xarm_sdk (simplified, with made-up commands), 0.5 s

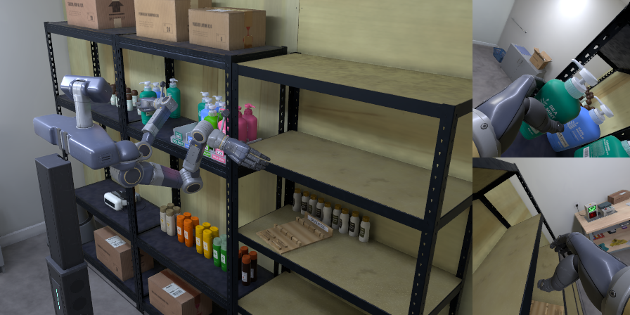R 462 -549 488, 83 -28 -48, -32 -95 0, 77, tips 15 0 124, 21 93 125, 4 92 126, -13 93 122, -27 93 108. L 620 471 473, 55 80 -23, 82 -57 0, 80, tips 13 0 125, 20 -94 125, 3 -95 125, -13 -96 122, -27 -93 108. Base. Camera -725 -1716 1139, 63 69 -37, 74 -67 0
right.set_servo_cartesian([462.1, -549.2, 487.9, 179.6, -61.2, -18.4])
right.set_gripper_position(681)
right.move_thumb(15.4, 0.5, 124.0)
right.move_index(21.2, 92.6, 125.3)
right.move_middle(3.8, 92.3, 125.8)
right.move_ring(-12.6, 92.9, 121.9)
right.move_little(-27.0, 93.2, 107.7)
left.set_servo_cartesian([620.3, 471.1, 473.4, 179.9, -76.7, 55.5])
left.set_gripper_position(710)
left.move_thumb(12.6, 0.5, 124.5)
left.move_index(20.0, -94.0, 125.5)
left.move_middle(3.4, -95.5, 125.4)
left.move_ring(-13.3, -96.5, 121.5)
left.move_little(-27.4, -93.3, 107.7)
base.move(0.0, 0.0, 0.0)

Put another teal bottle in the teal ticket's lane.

right.set_servo_cartesian([461.6, -549.4, 487.8, 179.7, -61.2, -18.5])
right.set_gripper_position(684)
right.move_thumb(15.6, 0.3, 124.1)
right.move_index(21.2, 93.1, 125.2)
right.move_middle(3.8, 93.2, 125.8)
right.move_ring(-12.6, 93.5, 121.8)
right.move_little(-27.2, 94.7, 107.5)
left.set_servo_cartesian([630.4, 375.0, 507.8, 179.5, -76.9, 38.2])
left.set_gripper_position(579)
left.move_thumb(19.5, -46.5, 117.5)
left.move_index(19.9, -71.1, 125.7)
left.move_middle(4.0, -84.5, 125.2)
left.move_ring(-13.0, -89.7, 122.5)
left.move_little(-27.5, -93.2, 107.7)
